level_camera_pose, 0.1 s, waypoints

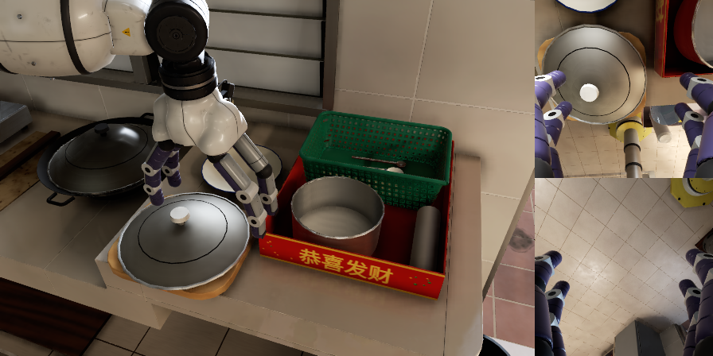R 227 313 -841, 0 100 -1, -32 0 95, 202, tips 29 -117 235, 29 116 235, -29 116 235, -29 -116 235. L -125 538 616, 2 100 3, 90 -1 -43, 190, tips 29 106 235, 29 -109 234, -29 -109 235, -29 109 235. Camera 1553, -3 62 78, 100 4 0
R557578040500600499468500595202t500500500i500500500m500500500r500500500 L469634404502600503590499457190t500500500i500500500m500500500r500500500

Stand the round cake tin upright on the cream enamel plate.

R557578040500600500468500595202 L489634407504600504589498454194t500504500m500499500r500501500
